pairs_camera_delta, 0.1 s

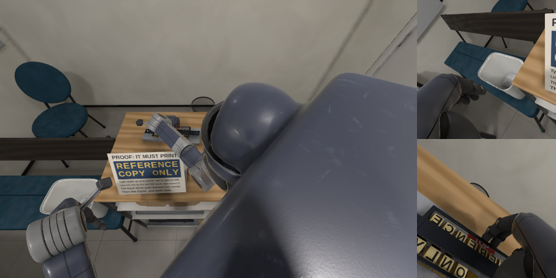R -202 -46 925, 5 55 83, 9 -83 55, 66, tips 16 6 124, 24 88 126, 7 87 125, -10 42 57, -22 42 52. L -353 230 501, 0 59 81, 88 38 -27, 96, tips 15 12 123, 21 -106 124, 4 -106 125, -13 -107 122, -28 -104 102. Base. Head -62 54. Camera 771, 0 -59 -81

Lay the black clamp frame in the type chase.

R: position x=+0 y=+1 z=+1 rotation rx=+0.0 ry=-0.2 rz=+0.1 grip=-15 thumb thumb_x=+0 thumb_y=+7 thumb_z=+0 index index_x=+0 index_y=-2 index_z=+0 middle middle_x=+0 middle_y=-4 middle_z=+0 ring ring_x=+0 ring_y=+0 ring_z=+0 little little_x=+1 little_y=-1 little_z=+1 | L: position x=+0 y=+0 z=+0 rotation rx=+0.0 ry=+0.1 rz=+0.0 | base forward=+0 left=+0 turn_left=+0.0 | head pan=+0.1 tilt=+0.0
